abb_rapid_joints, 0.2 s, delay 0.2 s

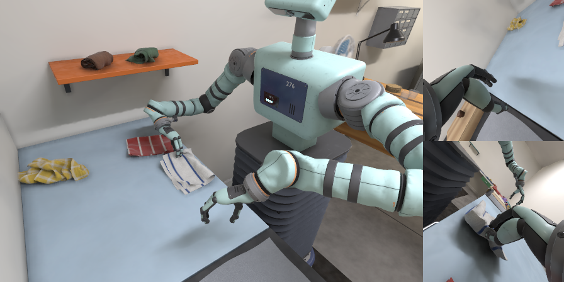R joints 10 38 0 106 130 -105 -37, 369 -222 843, 0 39 -92, 0 92 39, 0, tips 14 35 103, 18 48 105, 4 48 105. L joints 62 78 -65 130 56 -53 69, 465 178 932, 15 -9 -98, -85 49 -17, 50, tips 12 -8 104, 18 -71 106, 3 -71 105. Torso joints 235. Base. Camera 731 502 1414, -49 -69 -53, -82 57 3
T_ROB_R: MoveAbsJ [10.3,38.3,0.4,105.9,130.4,-105.1,-37.4], vmax, fine, tool0;
T_ROB_R: g_MoveTo 0.3;
T_ROB_R: Set_thumb [14.3,35.1,102.6];
T_ROB_R: Set_index [18.1,47.9,104.7];
T_ROB_R: Set_middle [3.6,48.0,104.8];
T_ROB_L: MoveAbsJ [61.7,78.4,-65.1,130.0,55.9,-52.6,69.2], vmax, fine, tool0;
T_ROB_L: g_MoveTo 50.1;
T_ROB_L: Set_thumb [12.1,-8.0,104.5];
T_ROB_L: Set_index [17.8,-70.6,105.6];
T_ROB_L: Set_middle [3.3,-70.8,105.3];
Set_torso [235.2];
Set_base [0.0,0.0,0.0];

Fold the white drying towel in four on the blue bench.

T_ROB_R: MoveAbsJ [8.9,39.5,2.8,98.6,137.6,-108.0,-44.3], vmax, fine, tool0;
T_ROB_R: g_MoveTo 0.2;
T_ROB_R: Set_thumb [14.3,46.1,98.5];
T_ROB_R: Set_index [17.4,39.3,101.4];
T_ROB_R: Set_middle [3.7,44.4,103.4];
T_ROB_L: g_MoveTo 50.2;
T_ROB_L: Set_thumb [12.2,-7.7,104.5];
T_ROB_L: Set_index [17.8,-70.8,105.6];
T_ROB_L: Set_middle [3.3,-70.2,105.3];
Set_base [0.0,0.1,0.0];
